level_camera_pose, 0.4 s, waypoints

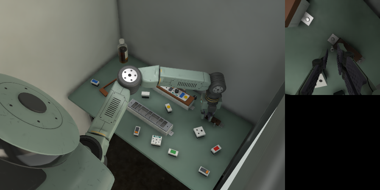R 292 1094 696, 0 100 0, 100 0 -1, 20. Base. Camera 1130, -1 80 60, 100 1 0
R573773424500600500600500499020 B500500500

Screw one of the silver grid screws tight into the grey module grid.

R573773424500600500600500499000
